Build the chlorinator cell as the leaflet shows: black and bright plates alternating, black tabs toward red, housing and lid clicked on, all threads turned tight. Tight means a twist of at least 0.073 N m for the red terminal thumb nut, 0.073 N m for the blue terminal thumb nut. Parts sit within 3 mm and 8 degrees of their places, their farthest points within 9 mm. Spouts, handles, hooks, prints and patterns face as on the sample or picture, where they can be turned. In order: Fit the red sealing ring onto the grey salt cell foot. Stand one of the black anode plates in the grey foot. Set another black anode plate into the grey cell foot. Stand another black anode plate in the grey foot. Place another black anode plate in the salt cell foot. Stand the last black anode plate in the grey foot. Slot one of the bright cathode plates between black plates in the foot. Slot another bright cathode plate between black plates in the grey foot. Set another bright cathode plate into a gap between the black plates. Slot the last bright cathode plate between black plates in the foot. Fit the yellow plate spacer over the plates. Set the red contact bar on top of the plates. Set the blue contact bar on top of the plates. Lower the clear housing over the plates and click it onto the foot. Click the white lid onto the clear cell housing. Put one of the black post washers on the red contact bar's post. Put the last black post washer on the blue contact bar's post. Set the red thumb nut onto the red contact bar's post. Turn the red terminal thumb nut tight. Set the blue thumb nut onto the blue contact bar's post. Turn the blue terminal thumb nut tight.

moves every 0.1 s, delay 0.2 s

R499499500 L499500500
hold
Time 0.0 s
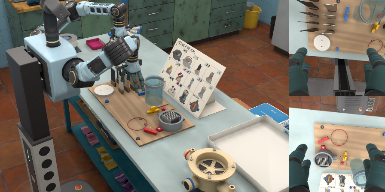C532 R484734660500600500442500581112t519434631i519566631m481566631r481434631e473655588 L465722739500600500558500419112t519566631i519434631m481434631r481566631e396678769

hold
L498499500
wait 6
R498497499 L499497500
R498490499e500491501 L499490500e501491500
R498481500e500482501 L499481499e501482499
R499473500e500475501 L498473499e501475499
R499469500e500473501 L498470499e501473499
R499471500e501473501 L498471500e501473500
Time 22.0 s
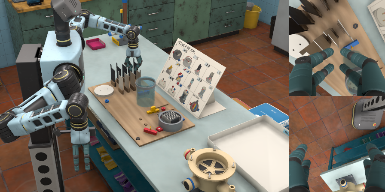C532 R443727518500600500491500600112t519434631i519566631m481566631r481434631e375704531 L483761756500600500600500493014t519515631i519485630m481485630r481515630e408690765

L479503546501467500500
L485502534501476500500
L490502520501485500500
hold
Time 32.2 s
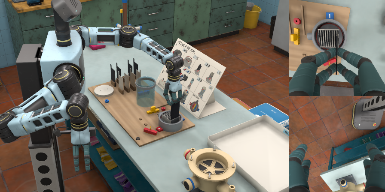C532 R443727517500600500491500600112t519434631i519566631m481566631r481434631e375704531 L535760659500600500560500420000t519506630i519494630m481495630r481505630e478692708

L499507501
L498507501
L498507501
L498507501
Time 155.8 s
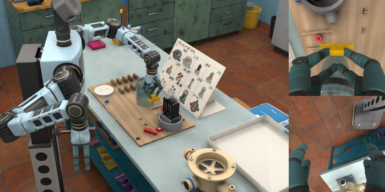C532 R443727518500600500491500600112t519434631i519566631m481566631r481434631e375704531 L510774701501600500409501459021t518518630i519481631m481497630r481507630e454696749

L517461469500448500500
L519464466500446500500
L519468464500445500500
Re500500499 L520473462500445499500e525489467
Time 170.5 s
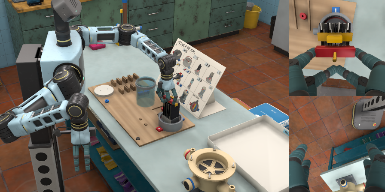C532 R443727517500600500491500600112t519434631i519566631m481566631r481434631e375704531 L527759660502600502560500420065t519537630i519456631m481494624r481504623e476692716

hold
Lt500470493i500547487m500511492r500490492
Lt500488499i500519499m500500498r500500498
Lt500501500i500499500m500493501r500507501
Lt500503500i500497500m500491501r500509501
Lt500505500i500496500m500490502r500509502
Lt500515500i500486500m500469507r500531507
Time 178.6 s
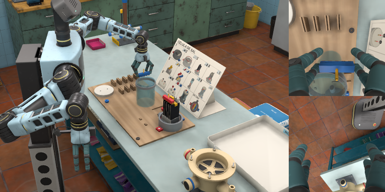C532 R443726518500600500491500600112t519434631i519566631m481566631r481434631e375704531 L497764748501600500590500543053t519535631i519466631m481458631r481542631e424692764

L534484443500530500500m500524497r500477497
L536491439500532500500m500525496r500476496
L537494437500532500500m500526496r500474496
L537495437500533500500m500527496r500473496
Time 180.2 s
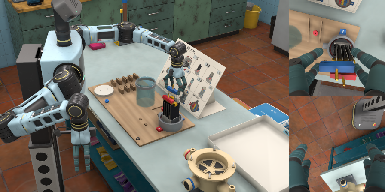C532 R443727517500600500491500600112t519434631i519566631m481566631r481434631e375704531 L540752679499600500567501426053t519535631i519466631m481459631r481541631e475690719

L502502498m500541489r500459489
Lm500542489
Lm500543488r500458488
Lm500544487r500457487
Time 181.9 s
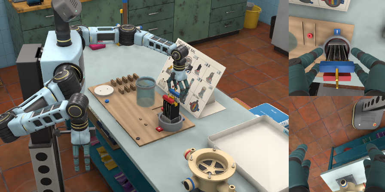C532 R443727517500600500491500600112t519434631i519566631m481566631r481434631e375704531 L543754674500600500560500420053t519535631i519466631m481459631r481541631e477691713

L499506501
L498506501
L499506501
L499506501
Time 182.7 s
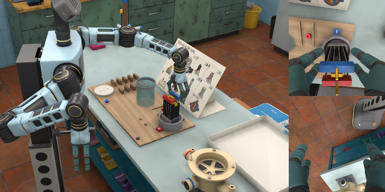C532 R443727517500600500491500600112t519434631i519566631m481566631r481434631e375704531 L543757674500600500559500420053t519535631i519466631m481459631r481541631e477693711

L499509500
L498510500
L499508501
L499508502
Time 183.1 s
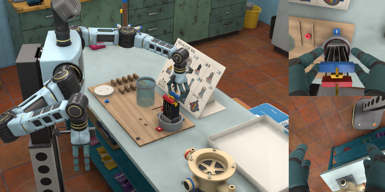C532 R443727517500600500491500600112t519434631i519566631m481566631r481434631e375704531 L543759674499600499559500419053t519535631i519466631m481459631r481541631e477694710

hold
L499508502
hold
hold
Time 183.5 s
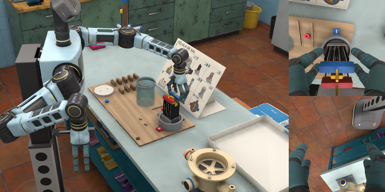C532 R443727517500600500491500600112t519434631i519566631m481566631r481434631e375704531 L543759674500600499559499420053t519535631i519466631m481459631r481541631e477694711

hold
L501501501500500500500
hold
L501501501
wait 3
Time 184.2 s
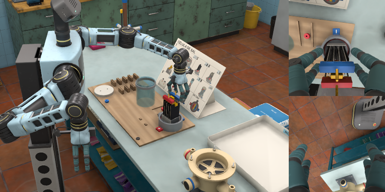C532 R443727517500600500491500600112t519434631i519566631m481566631r481434631e375704531 L544759674499600499559499420053t519535631i519466631m481459631r481541631e477694710

L499500501500500500500
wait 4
L499500501
hold
hold
Lt500509500i500490500m500538491r500462491
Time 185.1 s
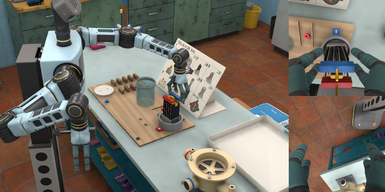C532 R443727517500600500491500600112t519434631i519566631m481566631r481434631e375704531 L544759674499600499559500420053t519535631i519466631m481459631r481541631e477694710

Lt500516500i500483500m500531496r500469496
Lm500529497r500470497
Lm500527498r500472498
L499500501m500526498r500474498
Lm500524498r500476498
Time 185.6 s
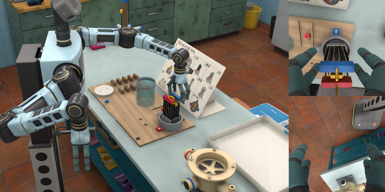C532 R443727517500600500491500600112t519434631i519566631m481566631r481434631e375704531 L544758674499600499559500420082t519549631i519451631m481459632r481541632e477694710

Lm500522498r500478498
Lm500520498r500480498
Lm500519499r500482499
Lm500517499r500484499
Lm500515499r500486499
Lm500513499r500487499
Lm500511499r500489499
Lm500509500r500491500
Lm500508500r500493500
Lm500506500r500495500
Lm500504500r500496500
Lm500503500r500498500
Lm500501500r500499500
Lm500499500r500501500
Lm500498499r500503499
Lm500497499r500504499
Lm500495499r500505499
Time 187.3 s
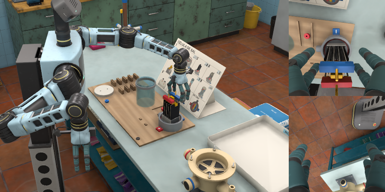C532 R443727517500600500491500600112t519434631i519566631m481566631r481434631e375704531 L544758674499600499559500420085t519551631i519449631m481456632r481544632e477694710

Lm500494499r500506499
Lm500495500r500505500
hold
Lm500498500
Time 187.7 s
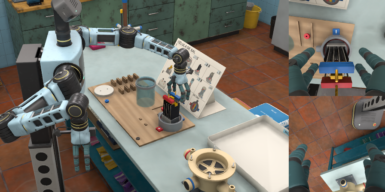C532 R443727517500600500491500600112t519434631i519566631m481566631r481434631e375704531 L544759674499600499559500420085t519551631i519449631m481451631r481549631e477694710

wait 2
Lt499501500i500499500m500499500
Lt499509499i500491499m500491499r500508499
Lt500524494i500476494m500476494r500523494
Lt500534488i500464487m500464487r500536487
Lt500532485i500465483m500465483r500535483
Lt500522486r500524485
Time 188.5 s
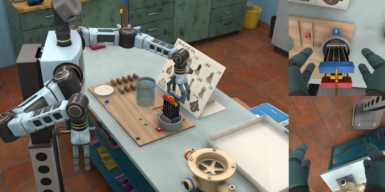C532 R443727517500600500491500600112t519434631i519566631m481566631r481434631e375704531 L544759674499600499559500420104t518561630i519441630m481441630r481559630e477694710

Lm500489491
hold
Lt500501499i500498498m500498498
Lt500492506i500507505m500507505r500492506
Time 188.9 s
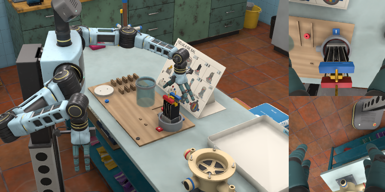C532 R443727517500600500491500600112t519434631i519566631m481566631r481434631e375704531 L544759674499600499559500420112t518594614i519407615m481407615r481593614e477694710

L498496502501500499500t500486509i500513508m500513508r500487509
L497490503r500487509
L495477504t500488507i500512507m500511507r500488507
L491468509i500510507m500510507r500490507
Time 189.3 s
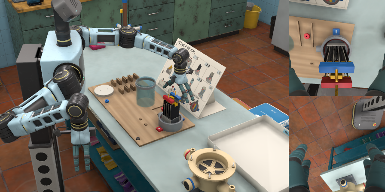C532 R443727517500600500491500600112t519434631i519566631m481566631r481434631e375704531 L544758674499600499559500420112t518588618i519412618m481412618r481588618e477694711

L481471522i500505503m500504503r500492505
L469482537t500496503i500505503m500505503
L460494548t500494503i500509504m500511504r500489504
L455503554500501501500t500499500i500501500m500503501r500498500
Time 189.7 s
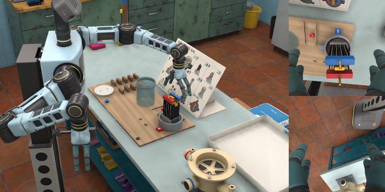C532 R443727517500600500491500600112t519434631i519566631m481566631r481434631e375704531 L542752675500600500559500420112t518577624i519423625m481423625r481577625e476690716

L454510554t500495502i500509504m500510505r500491504
L454515553t500501500i500498500m500497500r500503499
L454519552501500501500m500497499r500503499
L454521552
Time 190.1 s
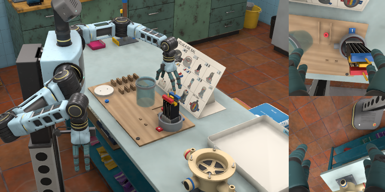C532 R443727518500600500491500600112t519434631i519566631m481566631r481434631e375704531 L529750691501600500559499419112t518572627i519429627m481430628r481571628e467689736

L454522552i500498499
L456521552500501500500
L459520548
L464517542
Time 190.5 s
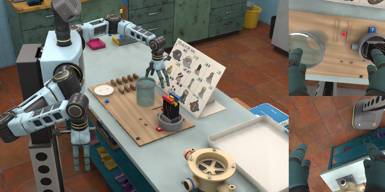C532 R443727517500600500491500600112t519434631i519566631m481566631r481434631e375704531 L515756707501600501559500419112t518573627i519427627m481427627r481573627e453691750

L471513532
L479510523501500501500
L487506514
hold
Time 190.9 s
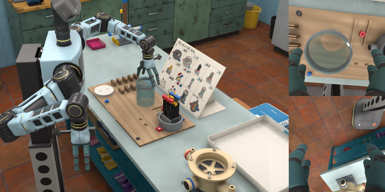C532 R443727518500600500491500600112t519434631i519566631m481566631r481434631e375704531 L504762721501600500558499419112t518573627i519427627m481427627r481573627e439692759

hold
hold
hold
hold
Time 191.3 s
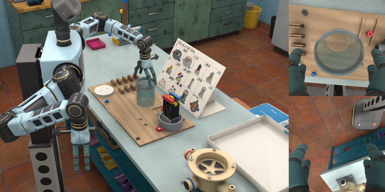C532 R443727518500600500491500600112t519434631i519566631m481566631r481434631e375704531 L501763725501600501558500419112t518573627i519427627m481427627r481573627e435692761

hold
L500500499
hold
L500500499
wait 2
L499500500
L500505499499501500500
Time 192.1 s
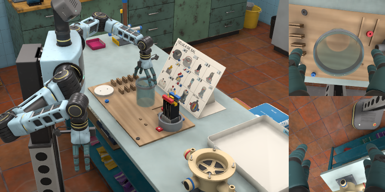C532 R443727518500600500491500600112t519434631i519566631m481566631r481434631e375704531 L501764724500600501558501419112t518573627i519427627m481427627r481573627e436692760

L500511498
L500517497
L500520498
L500519499
L500517500
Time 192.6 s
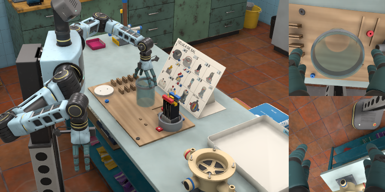C532 R443727518500600500491500600112t519434631i519566631m481566631r481434631e375704531 L501766724500600500557500418112t518573627i519427627m481427627r481573627e436693760

hold
L499505500
hold
hold
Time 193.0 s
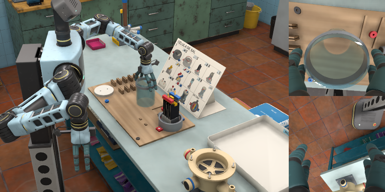C532 R443727518500600500491500600112t519434631i519566631m481566631r481434631e375704531 L502772724500600500557500418112t518573627i519427627m481427627r481573627e438695759

hold
Lt500495503i500506503m500505503r500495503
hold
Lm500505503r500495503
Lt500495502i500504502m500505502r500495502
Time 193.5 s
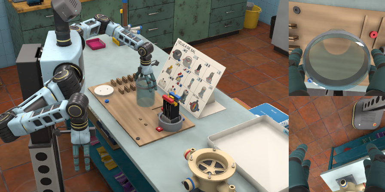C532 R443727518500600500491500600112t519434631i519566631m481566631r481434631e375704531 L501772724500600500557500418112t518572627i519427627m481427627r481573627e438695759

L499500500t500501500i500499500m500501500r500495502
Lt500488504i500518506m500519506r500481506
Lt500474506i500541506m500541506r500460506
Lt500461505i500559502m500559502r500443502
L499500500r500444501
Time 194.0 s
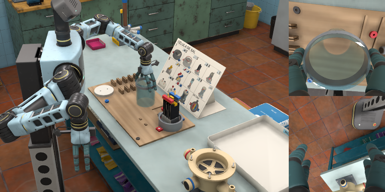C532 R443727518500600500491500600112t519434631i519566631m481566631r481434631e375704531 L501772723500600500557500418112t518569630i519430629m481431629r481568630e438695759

L499493500t500471505i500548503m500548503r500453503
L500484499t500477504i500539504m500541504r500461504e500491501
L504470493t499479504i500536505m500537505r500465504e502490500
L509458484e509487497
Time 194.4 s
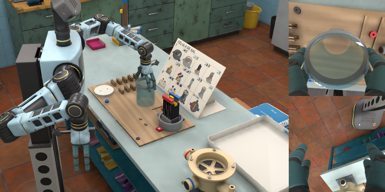C532 R443727517500600500491500600112t519434631i519566631m481566631r481434631e375704531 L501772723500600500557500418111t519563631i519435631m481436631r481563632e437695759

L515451472t499482504i500532505m500532505r500470505e520487491
L520447463t500487503i500524505m500524505r500478504
L524446458t500493503i500516505m500516505r500486504
L525447456t500498501i500507502m500507502r500494502
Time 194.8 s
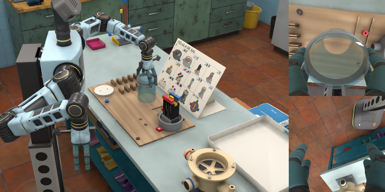C532 R443726518500600500491500600112t519434631i519566631m481566631r481434631e375704531 L504761720500600500558500418112t519564631i519435631m481436631r481563631e440691759

L525447456t499498501i500505502m500505502r500495502
L525447456499500500500
L524446456
L524446455
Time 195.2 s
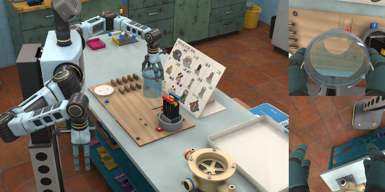C532 R443727518500600500491500600112t519434631i519566631m481566631r481434631e375704531 L512745706500600501557500418112t519566630i519434630m481434631r481566631e451687752

L525448453
L527452451
L529457449
L530464447
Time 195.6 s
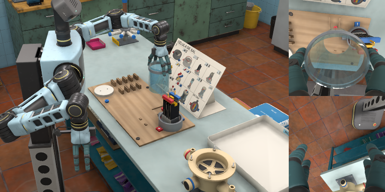C532 R443727518500600500491500600112t519434631i519566631m481566631r481434631e375704531 L520728692500600500558500418112t518566630i519434631m481434631r481566631e462681741

L529473448
L525484453500499499500
L517498467
L509509483
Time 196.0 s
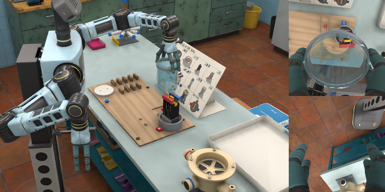C532 R443727517500600500491500600112t519434631i519566631m481566631r481434631e375704531 L530716676499600500558500418112t518566630i519434631m481434631r481566631e472675724

L503511495
hold
hold
hold
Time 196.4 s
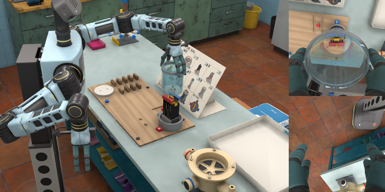C532 R443727517500600500491500600112t519434631i519566631m481566631r481434631e375704531 L535717667499600500558501419112t518566630i519434631m481434631r481566631e475675714

hold
L497507500
L496514501
L496520502
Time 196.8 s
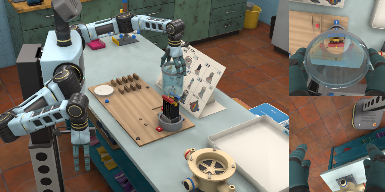C532 R443727517500600500491500600112t519434631i519566631m481566631r481434631e375704531 L535718667500600500558500419112t518566630i519434631m481434631r481566631e475675714

L497522503
L498521502
L498520501
L498520500
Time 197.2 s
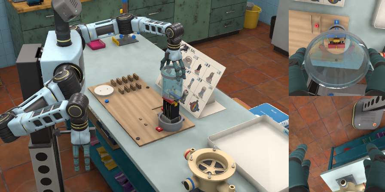C532 R443727517500600500491500600112t519434631i519566631m481566631r481434631e375704531 L534723667500600500558500419112t518566630i519434631m481434631r481566631e475678716

L498522501
L499528501e500511502
L499536502e500512502
L499542502
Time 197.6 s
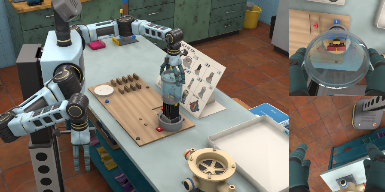C532 R443727517500600500491500600112t519434631i519566631m481566631r481434631e375704531 L534730667500600500558500419112t518566630i519434631m481434631r481566631e475681717

L498545501t500496502i500505502m500505502
L498545501
L498543501
L498537501
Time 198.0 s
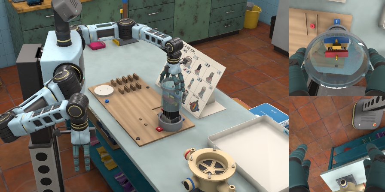C532 R443727517500600500491500600112t519434631i519566631m481566631r481434631e375704531 L534743668500600500558500419112t518566630i519434631m481434631r481566631e476685717

L498529501
L498517501t500495501i500507502m500508502
L499508501t500494502i500509503m500509503r500493503
Lt500494502i500510503m500511503r500491503
